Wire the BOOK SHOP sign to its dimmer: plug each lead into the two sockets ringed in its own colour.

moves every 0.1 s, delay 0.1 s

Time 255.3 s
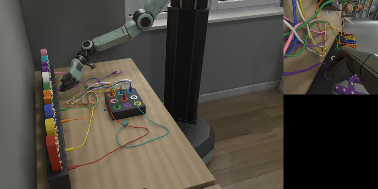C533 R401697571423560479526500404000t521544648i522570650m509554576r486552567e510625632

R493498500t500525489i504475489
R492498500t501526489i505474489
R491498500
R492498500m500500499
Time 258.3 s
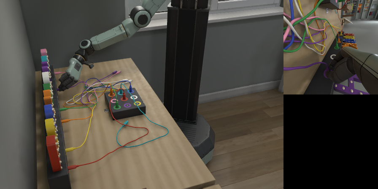C533 R399696571423561479527500404000t522545647i523570649m509554575r486552567e506622631

Ri500500499
Rt500499500i500500499
R499498500
R501495500t500497500i500502500
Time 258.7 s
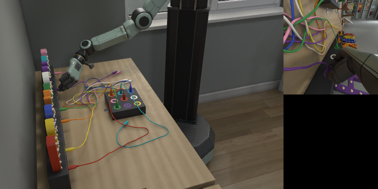C533 R399696571423560479526500404001t522543647i523572649m509554575r486552567e508624632

R503492501
R509488502t500497500m500499502r500499502
R514485503t499496501i499502501m500499507r500498506
R517485505t498496501i498502501r500497508
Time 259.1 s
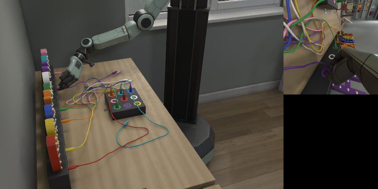C533 R400693571423560479526500403005t522540647i523574649m509554576r486552568e512627633

R517488505m499500507r500498508
R513492504i499501500m499499507r500499506
R507496502t499499500
R503498500m500500504r500500502
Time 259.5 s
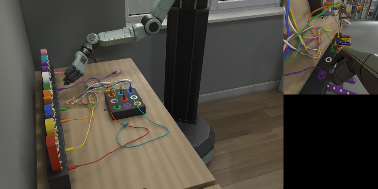C533 R407687573423560479526500403009t520537648i521576650m508553585r486548577e522634636

R501500500
hold
Rm500500501
hold
